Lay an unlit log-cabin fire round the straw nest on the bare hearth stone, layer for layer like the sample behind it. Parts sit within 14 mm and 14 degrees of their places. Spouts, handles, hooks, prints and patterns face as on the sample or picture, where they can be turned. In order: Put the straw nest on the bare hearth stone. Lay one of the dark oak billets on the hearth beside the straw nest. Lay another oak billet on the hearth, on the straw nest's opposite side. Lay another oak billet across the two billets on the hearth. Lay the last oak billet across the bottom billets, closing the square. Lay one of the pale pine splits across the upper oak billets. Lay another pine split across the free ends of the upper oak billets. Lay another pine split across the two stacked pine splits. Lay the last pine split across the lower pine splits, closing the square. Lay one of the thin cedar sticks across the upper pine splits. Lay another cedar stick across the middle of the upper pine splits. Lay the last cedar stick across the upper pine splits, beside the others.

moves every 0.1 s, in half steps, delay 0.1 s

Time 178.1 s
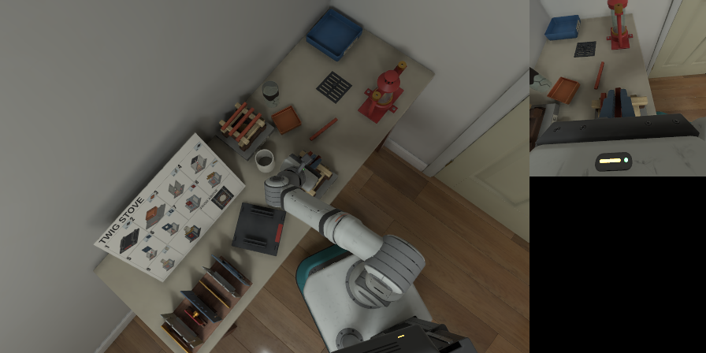C574 R519805350549564559577501436010e552720264

R500524500
R500518500
R500510500
hold
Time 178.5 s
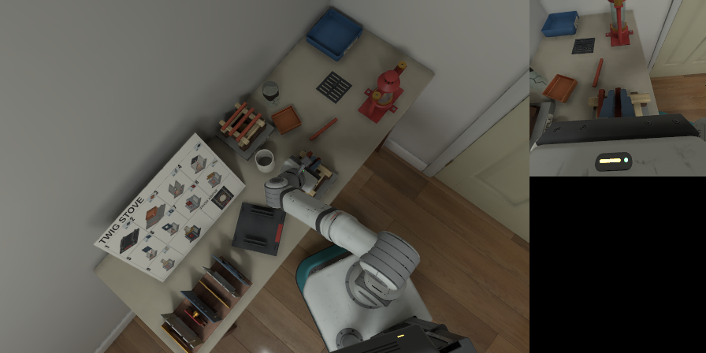C574 R519809350549564559577501436010e550721266

hold
R500500500500500500500
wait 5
R500500500
hold
R500500500500500500510
R500500500500500500509
hold
hold
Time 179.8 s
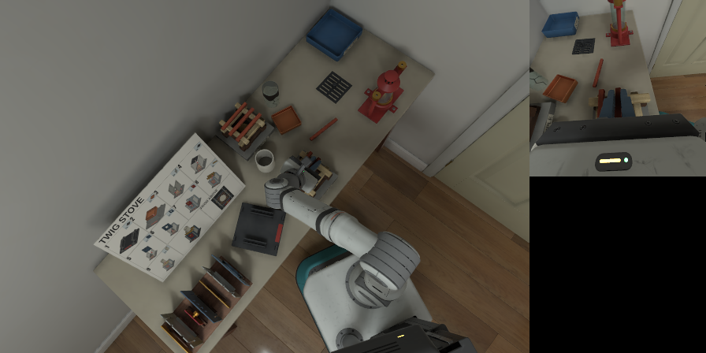C574 R519809350549563560576501436010e550721266

hold
hold
R500498500
R500488500
R501476503500500500514
